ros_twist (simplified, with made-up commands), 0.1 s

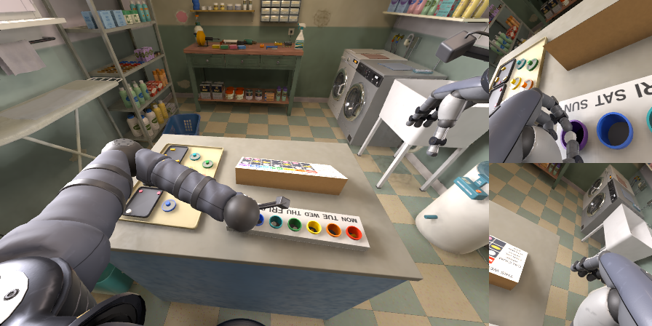R 568 -221 339, 0 0 -100, 100 0 0, 96, tips 15 -12 123, 21 106 124, 4 106 125, -13 107 122, -28 104 102. L 411 147 42, 1 0 -100, -83 -56 0, 5, tips 18 -32 107, 18 -60 108, 7 -45 63, -10 -43 56, -22 -42 51. Base. Head 20 42. Camera 129 29 553, 70 25 -67, 34 -94 0

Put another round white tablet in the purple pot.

right_twist: {linear: {x: 0.000, y: 0.000, z: 0.000}, angular: {x: 0.00, y: 0.00, z: 0.00}}
right_gripper: {position: 0.096}
right_thumb: {thumb_x: 0.000, thumb_y: 0.000, thumb_z: 0.000}
right_index: {index_x: 0.000, index_y: 0.000, index_z: 0.000}
right_middle: {middle_x: 0.000, middle_y: 0.000, middle_z: 0.000}
right_ring: {ring_x: 0.000, ring_y: 0.000, ring_z: 0.000}
right_little: {little_x: 0.000, little_y: 0.000, little_z: 0.000}
left_twist: {linear: {x: 0.002, y: 0.028, z: 0.072}, angular: {x: 0.00, y: 0.00, z: 0.00}}
left_gripper: {position: 0.011}
left_thumb: {thumb_x: -0.006, thumb_y: 0.016, thumb_z: -0.018}
left_index: {index_x: -0.003, index_y: -0.014, index_z: -0.008}
left_middle: {middle_x: 0.000, middle_y: 0.000, middle_z: 0.000}
left_ring: {ring_x: 0.000, ring_y: 0.000, ring_z: 0.000}
left_little: {little_x: 0.000, little_y: 0.000, little_z: 0.000}
cmd_vel: {linear: {x: 0.000, y: 0.000}, angular: {z: 0.00}}
head: {pan: 0.00, tilt: 0.00}
